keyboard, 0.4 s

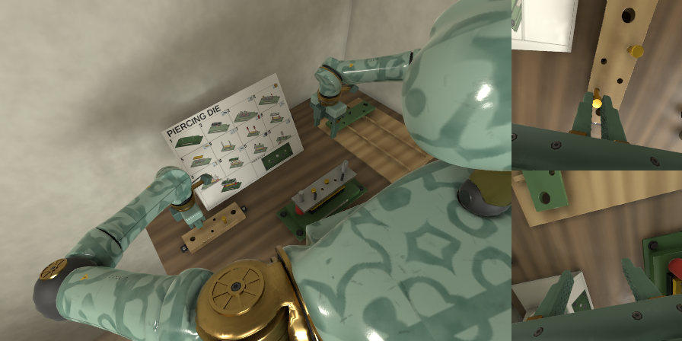R 159 664 669, 0 100 0, 57 0 -82, 68. L -263 718 371, 0 100 0, 57 0 -82, 12. Base. Camera 779, -9 79 61, 99 12 0

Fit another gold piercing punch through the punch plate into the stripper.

L> d25 r70 w4 x12
